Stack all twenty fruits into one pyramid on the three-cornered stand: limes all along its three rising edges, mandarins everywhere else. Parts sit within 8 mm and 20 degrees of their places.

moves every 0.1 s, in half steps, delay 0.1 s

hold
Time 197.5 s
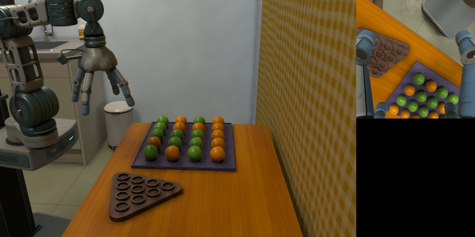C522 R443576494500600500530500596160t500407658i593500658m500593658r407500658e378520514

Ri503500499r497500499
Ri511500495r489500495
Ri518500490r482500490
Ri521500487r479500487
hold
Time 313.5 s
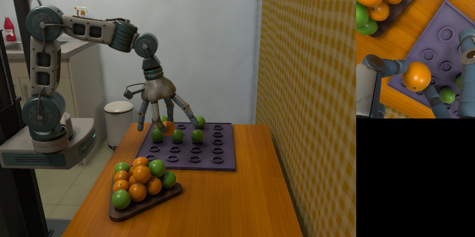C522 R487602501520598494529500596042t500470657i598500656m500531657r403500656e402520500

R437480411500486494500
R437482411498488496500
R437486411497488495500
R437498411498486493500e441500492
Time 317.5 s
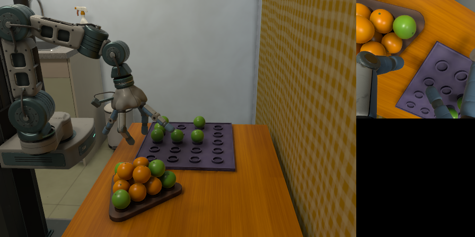C522 R469608502515598492548500588058t500461657i624500638m500538657r376500638e392519499

R525512612506534511500
R525514612508534509500
R525514609509532508500
R525516609509532508500e565514538
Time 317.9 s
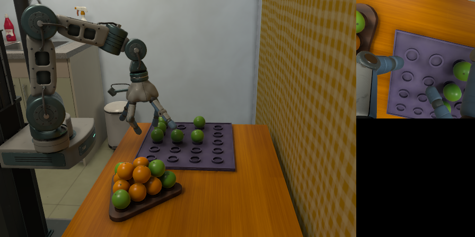C522 R474610526507600493568500573058t500461657i624500638m500538657r376500638e407519505

R525520606509532508500
R520526594510530506500
R518528577509524505500
R512530550506516502500
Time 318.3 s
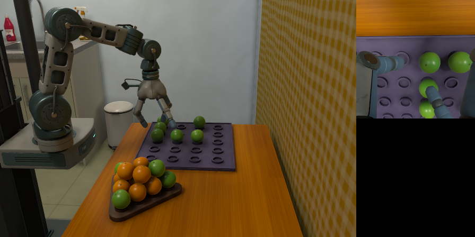C522 R478615546501600498582501557058t500461657i624500638m500538657r376500638e420523514

R506528526504508501500
R502516510
R502506501
hold
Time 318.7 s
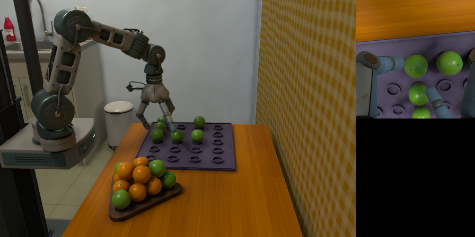C522 R479619550500600500584500554058t500461657i624500638m500538657r376500638e423524516

hold
hold
R500516500
R500536500
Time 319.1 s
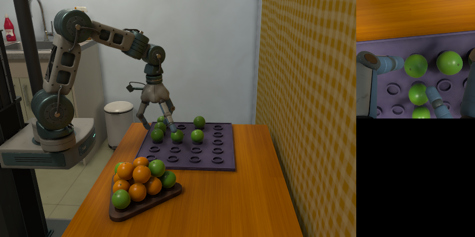C522 R479621550500600500584500554058t500461657i624500638m500538657r376500638e423524516

R500544500
R498538499t500505500m500495500
R498526499
R500514500t500505500m500495500
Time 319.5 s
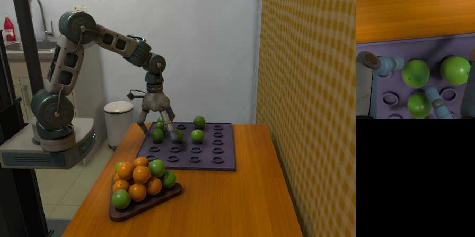C522 R479628549500600500584500554051t500465657i624500638m500535657r376500638e426526518

R500506500t500505500m500495500
Rt500505500m500495500
Rt500500499m500495500
Rt500502499m500496499
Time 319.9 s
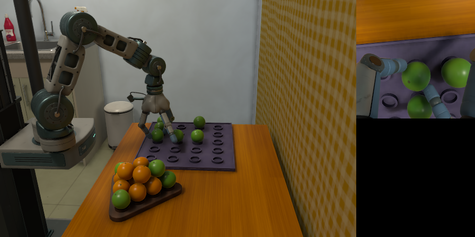C522 R479629549500600500584500554045t500468658i624500638m500532658r376500638e426526518

Rt500506498i497500503m500492497r503500503
R500498500t500507498i493500506m500491496r507500506
R500484500t500507498i493500506m500490496r507500506
R500466500i493500506r507500506
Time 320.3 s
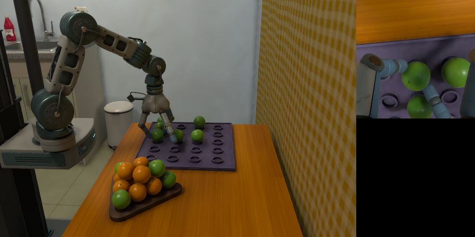C522 R479628549500600500584500554043t500469657i619500643m500531657r381500643e426526518

R498444493500502500500i493500505r507500505
R497428485502506501500i493500505r507500505
R493422459504514501500i493500505r507500505
R491426431506524502500i493500505r507500505
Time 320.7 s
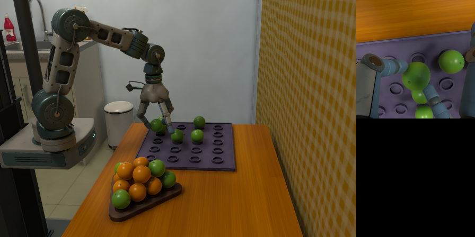C522 R478614546500600501587499550042t500469657i611500648m500530657r389500648e419522512

R486442409505530504500i493500505r507500505
R484460396506534505500i496500503r504500502
R482476392507536504500i500500499r500500499
R482486389509538502500i503500498r497500498
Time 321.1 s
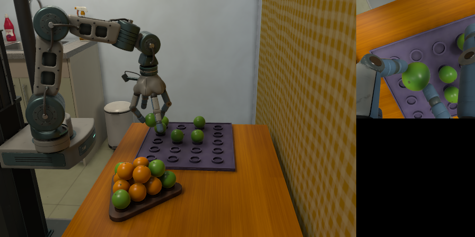C522 R475605525499600507596500528042t500469657i606500652m500530657r394500652e409520503

R482490389509538502500
R484490391507538501500r501500500
R482492389507538501500
R481492391507536501500e481508467
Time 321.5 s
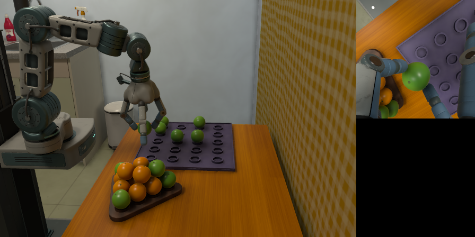C522 R471603501501599513600499500042t500469657i608500651m500530657r394500652e402520497

R482492389507536501500r505500502
R481490391508538499500r506500503
R484492391507538498500r506500503
R482494389507538498500r506500503
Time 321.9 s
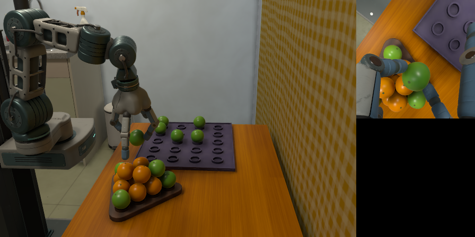C522 R468601478505598518596500473042t500469657i608500651m500530657r399500654e400522490

R481498391507538498500
R482506395505536497500
R485520408505530497500
R488530426505526497500
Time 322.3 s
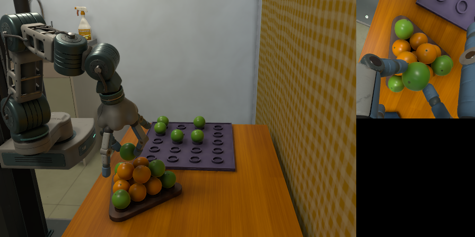C522 R464602456512597521586500449042t500469657i608500651m500530657r403500656e400524480

R492534454503516497500
R497530479498508499500
R500518494
hold
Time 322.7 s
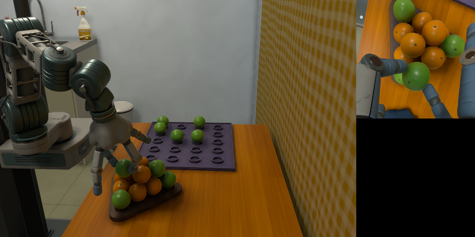C522 R463609450515597521582500442042t500469657i608500651m500530657r403500656e401526477

R500500500500500500500
R499500502
hold
R500506500
R500520500
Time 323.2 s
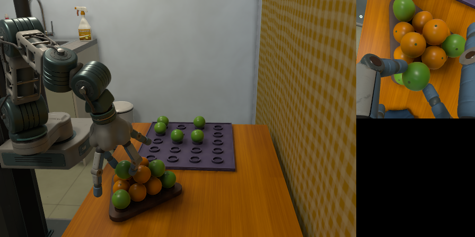C522 R463609450515597521582500442042t500469657i608500651m500530657r403500656e401526477

R499530502e497508492
R499530502
R497524500
R502520501
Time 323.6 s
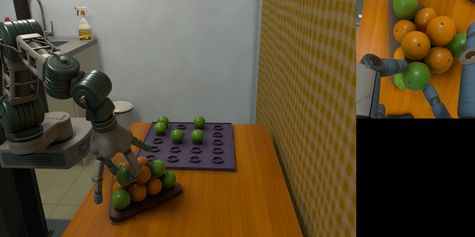C522 R463615450515597521582500442042t500469657i608500651m500530657r403500656e401527475

R502512501t500503499m500495498
Rt500499500m500499500
Rt500498500m500502500
R500500500t500496500m500504500
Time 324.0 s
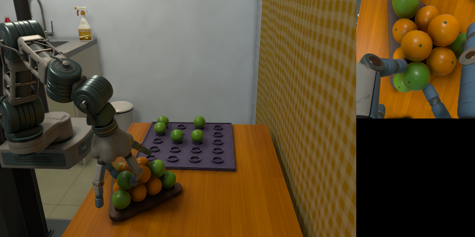C522 R463617450515597521582500442044t500467657i608500651m500531657r403500656e401528475

Rt500494500i504500497m500507500r492500496
Ri507500495r483500490
Rr480500487
Ri506500495r483500489
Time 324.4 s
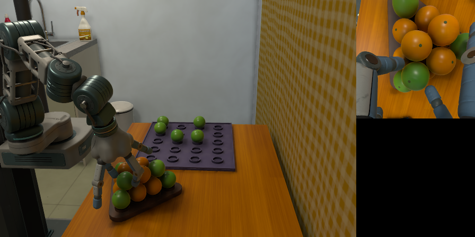C522 R463617450515597521582500442056t500462657i614500647m500538657r390500649e401528475

R500490500i506500495r488500491
R500476500i507500494r493500494
R503456505500498500500i507500494r496500496
R510440519499494502500
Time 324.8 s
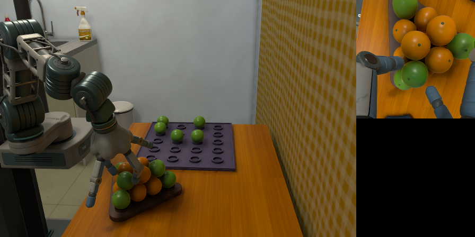C522 R463612450515597521582500443057t500462657i621500641m500538657r378500640e400527476

R526440543497486503500i503500497r498500498
R542452574496478502500i502500498
R555472592495472503500
R557490599493468505500
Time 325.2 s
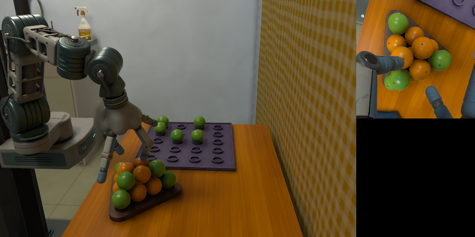C522 R471602464510597520589499455057t500461657i624500638m500538657r376500638e404524483

R558502601493466505500
R560508602493468502500
R559510604493468502500
R557510602492468501500e546510532
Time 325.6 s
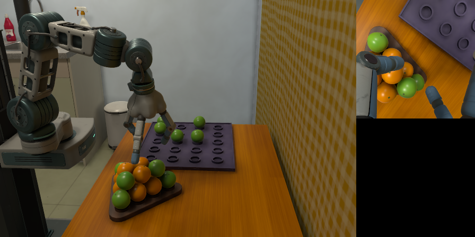C522 R483603485503599516597500478057t500461657i624500638m500538657r376500638e413524490

R558510601492468501500
R557510599493468499500
R560510602493468499500
R557510602493470499500
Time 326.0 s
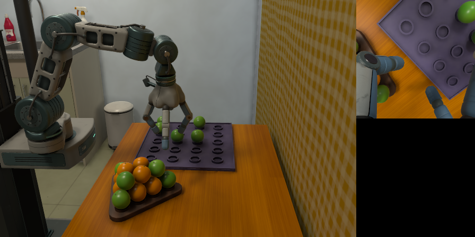C522 R495605507500599511600500501057t500462657i624500638m500538657r376500638e425526498

R557510602493470499500
R557512602491468498500
R558516601491468498500
R557522599493468496500
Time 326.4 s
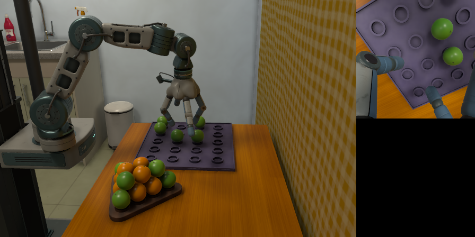C522 R507608528498600504597501524057t500462657i624500638m500538657r376500638e439530510

R550530589493472496500
R541538572495478496500e544532546
R529542552497484497500
R516540527
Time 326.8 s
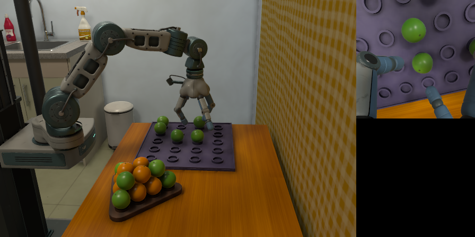C522 R516616544499600500591501541057t500462657i624500638m500538657r376500638e450536521

R506528511500498497500
hold
hold
R500500500
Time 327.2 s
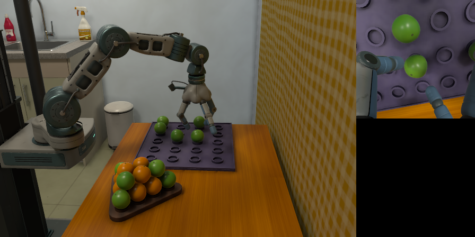C522 R517619545500600500591500542057t500462657i624500638m500538657r376500638e451537522

hold
R500502500
R500518500
R502534501
R502542501
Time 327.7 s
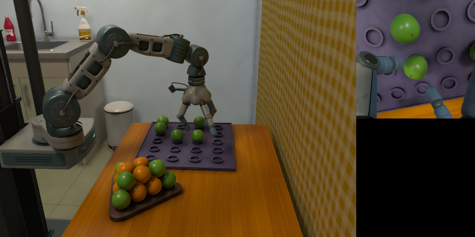C522 R517622545500600500591499542057t500462657i624500638m500538657r376500638e451537522

R500540500t500505500m500495500
R500528500
R500514500m500495500
R500504500500498500500t500505500m500495500
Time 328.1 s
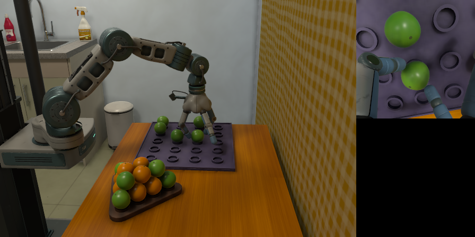C522 R517629545500600500591500542049t500466657i624500638m500534657r376500638e453540522

Rt500499500m500495500
R500500500t500499500m500495500
Rt500502499m500497499
Rt500507498i496500503m500493497r504500504
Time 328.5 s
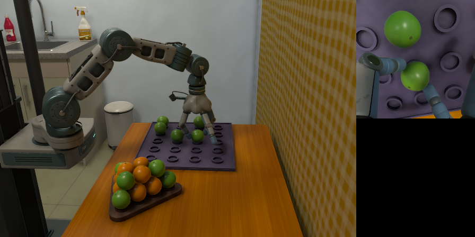C522 R517629545500600500591500542046t500466657i624500638m500531658r376500638e453540522

R498498499t500508498i493500506m500491496r507500506
R498484499
R495468496i493500505r507500505
R483456480496500499500i493500505m500491497r507500505
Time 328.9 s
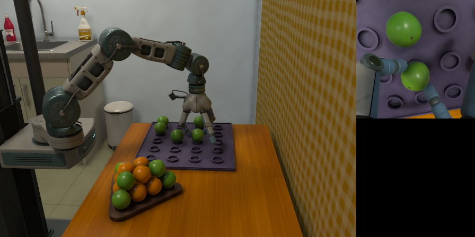C522 R517626545500600500591500542042t500468657i617500644m500530657r383500644e452539522

R464452459494500498500i493500505r507500505
R447454439493500496500i493500505r507500505
R434460424488498495500i493500505r507500505
R427468419487498497500i493500504r507500504
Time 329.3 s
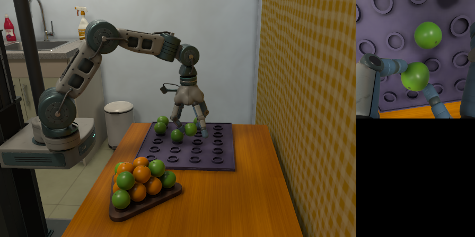C522 R507617533504600495590499543042t500468657i609500649m500530657r391500650e439531516

R426474417487498497500i493500504r507500504
R427478416488498495500i492500504r506500504
R427478416487498494500i493500504r507500503
R426478415485498495500
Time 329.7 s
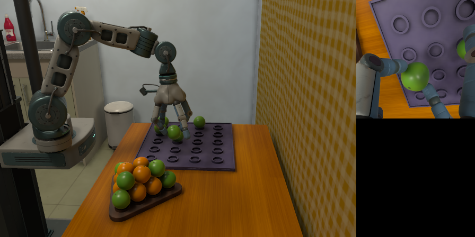C522 R491612515508599486590499544042t500468657i601500654m500530657r398500654e420524509

R427480416487498497500i497500502r502500501
R427480416487500497500i498500501r502500501
R426480415488500495500
R424482416488498495500
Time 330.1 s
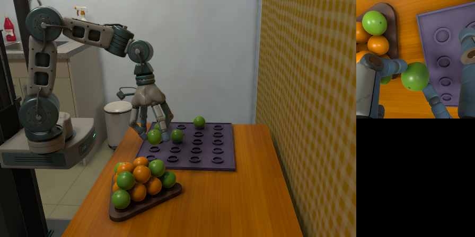C522 R476607497512597478589499545042t500468657i597500656m500530657r402500656e402520502

R427486419487498494500
R437494427488500495500
R446502437490500496500
R463514457
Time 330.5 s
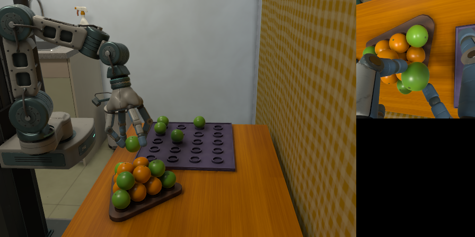C522 R462606481517594470589499546042t500468657i597500656m500530657r402500656e386519499

R478520476496500499500
R492514491497500500500
R497504497
hold
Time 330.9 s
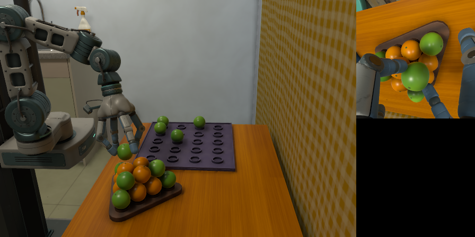C522 R459609477517593468588500547042t500468657i597500656m500530657r402500656e384519499

hold
hold
R502514501
R502528501
R500532500
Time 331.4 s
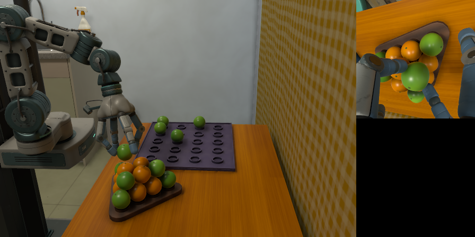C522 R459611477517593468588500547042t500468657i597500656m500530657r402500656e386519499

R500530500
R500524500
R500516500t500504499m500494498
Rt500501499m500498499
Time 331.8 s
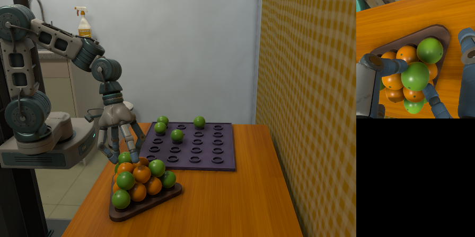C522 R460616477517593468588500547042t500468657i597500656m500530657r402500656e388519499

Rt500499500m500501500
Rt500497500m500503500
Rt500495500m500505500
Rt500494500i513500493m500507500r487500493
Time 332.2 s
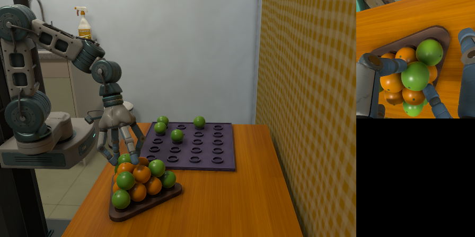C522 R459617477517593468588500547046t500466657i597500656m500532657r402500656e388519499

Rt500496500i517500490r483500490
Ri518500489r482500489
R502498501i514500490r486500490
R502486501i512500491r489500491
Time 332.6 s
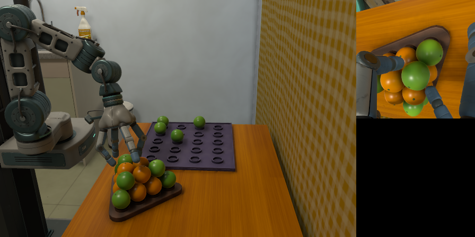C522 R459617477517593468588500547057t500462657i613500647m500538657r386500647e388519499

R503472505r492500493
R512464523503502503500i506500495
R526464543507506504500
R540472567509508505500
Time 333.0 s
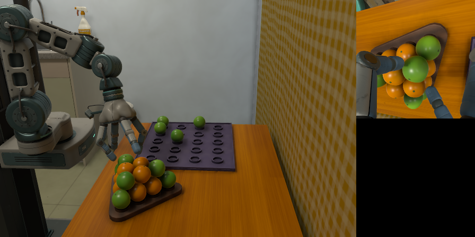C522 R461611481516594470589500546058t500461657i623500639m500538657r377500639e388519499

R547484583510508506500r499500499
R552494590513508506500
R552498590513510506500e564510524
R550500589513510506500
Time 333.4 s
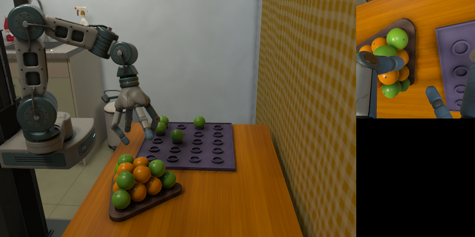C522 R471608498510597477592500540058t500461657i624500638m500538657r376500638e401520503

R549502590512510505500
R552504590513510503500
R552504590513508503500
R550504589516508503500
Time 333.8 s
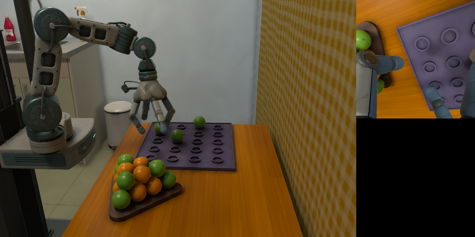C522 R481608518505599485595501532058t500461657i624500638m500538657r376500638e415522509

R552508590516508503500
R550512586513510503500
R549520584513510503500
R541530572513508500500e551528523
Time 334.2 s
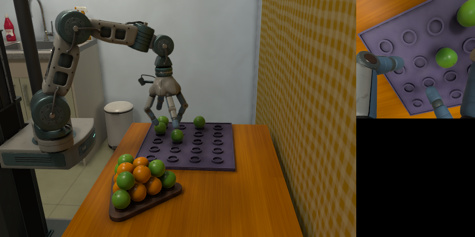C522 R492610537501600494597501526058t500461657i624500638m500538657r376500638e429526516

R532536554510506501500e541530517
R518536531e526522512
R510534516506500500500e515508505
R503520505e507506498
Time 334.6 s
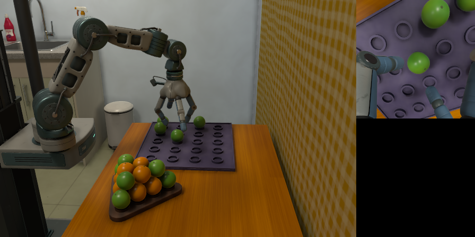C522 R498618547500600499597501522058t500461657i624500638m500538657r376500638e436531519

R501506498501500498500e498502499
R498500499
hold
hold
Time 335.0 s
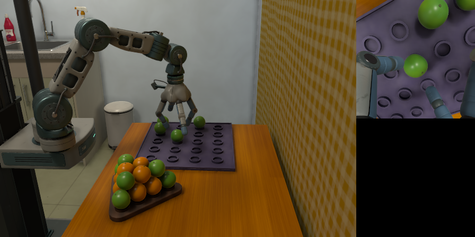C522 R498619548500600500597500522058t500461657i624500638m500538657r376500638e436531519

R500518500
R500536500
R500544500
R500538500t500504500m500495500
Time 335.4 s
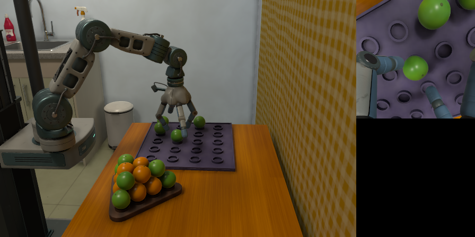C522 R498624548500600500597500522058t500461657i624500638m500538657r376500638e438533520

R498526499
R498514499t500504500
R500506500t500504500m500495500
Rt500504500m500496500
